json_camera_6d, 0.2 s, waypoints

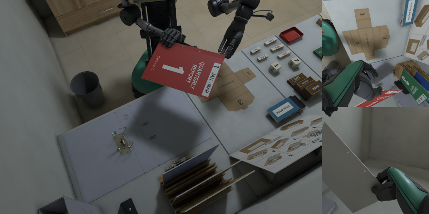R 33 -266 1017, -48 69 -54, 15 -54 -83, 0, tips 16 46 122, 21 58 124, 6 56 125, -11 53 121, -28 55 109. L 287 -231 975, -51 80 -30, -10 -40 -91, 30, tips 15 -24 125, 21 -70 126, 4 -69 126, -12 -70 122, -27 -72 109. Base. Camera 1824, -5 -47 -88
{"right": {"position": [0.033, -0.266, 1.017], "rotation": [0.864, 0.478, -0.159, 0.150, -0.544, -0.825], "gripper": 0.000, "thumb": [0.016, 0.046, 0.122], "index": [0.021, 0.058, 0.124], "middle": [0.006, 0.056, 0.125], "ring": [-0.011, 0.053, 0.121], "little": [-0.028, 0.055, 0.109]}, "left": {"position": [0.287, -0.231, 0.975], "rotation": [0.853, 0.438, -0.283, -0.096, -0.402, -0.911], "gripper": 0.030, "thumb": [0.015, -0.024, 0.125], "index": [0.021, -0.070, 0.126], "middle": [0.004, -0.069, 0.126], "ring": [-0.012, -0.070, 0.122], "little": [-0.027, -0.072, 0.109]}, "base": [0.000, 0.000, 0.000]}

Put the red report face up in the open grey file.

{"right": {"position": [0.032, -0.266, 1.017], "rotation": [0.868, 0.470, -0.163, 0.144, -0.550, -0.822], "gripper": 0.000, "thumb": [0.017, 0.082, 0.098], "index": [0.019, 0.029, 0.107], "middle": [0.005, 0.043, 0.118], "ring": [-0.011, 0.044, 0.116], "little": [-0.026, 0.054, 0.108]}, "left": {"position": [0.282, -0.233, 0.972], "rotation": [0.865, 0.409, -0.289, -0.107, -0.412, -0.905], "gripper": 0.025, "thumb": [0.015, -0.028, 0.124], "index": [0.021, -0.067, 0.125], "middle": [0.004, -0.067, 0.125], "ring": [-0.012, -0.068, 0.122], "little": [-0.027, -0.069, 0.109]}, "base": [0.001, 0.000, 0.001]}
